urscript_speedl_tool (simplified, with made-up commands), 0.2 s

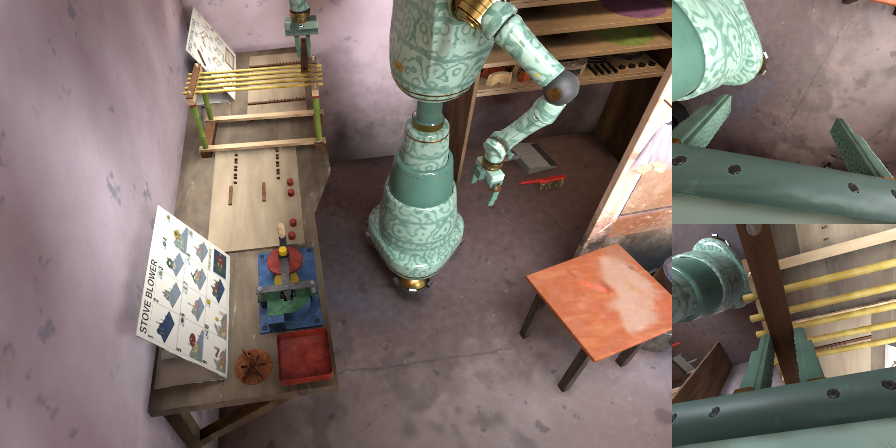R -151 850 1626, 0 100 0, -100 0 -6, 23. L 470 1224 1279, -7 100 2, 31 4 -95, 110. Base. Camera 2020, -3 73 68, 100 4 0

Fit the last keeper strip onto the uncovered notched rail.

right: speedl(in_tool([0.000, 0.000, 0.000, 0.00, 0.00, 0.00]), a=5)
right: rq_move(255)
left: speedl(in_tool([0.000, 0.000, 0.000, 0.00, 0.00, 0.00]), a=5)
left: rq_move(0)
set_base([0.000, 0.000, 0.00])
